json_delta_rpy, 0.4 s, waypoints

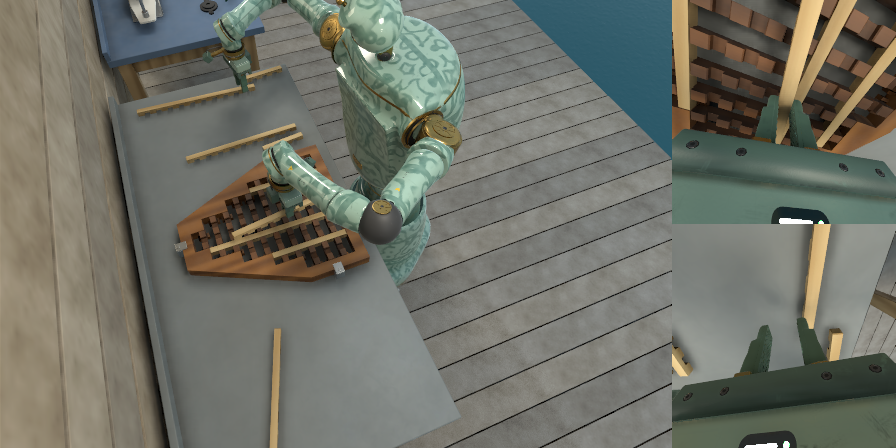R 373 -409 61, 0 0 -100, 8 -100 0, 32. L 458 124 74, 2 0 -100, -1 100 0, 15. Base. Camera 668 753 1080, -26 -45 -86, -87 49 1

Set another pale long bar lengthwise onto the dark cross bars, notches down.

{"right": {"position": {"x": -0.2, "y": 1.0, "z": 0.2}}, "left": {"position": {"x": -0.3, "y": 0.2, "z": 0.2}, "rotation": {"roll": -0.1, "pitch": -0.1, "yaw": 0.0}, "grip": 0.00}, "base": {"forward": -32.0, "left": -30.1, "turn_left": -7.4}}
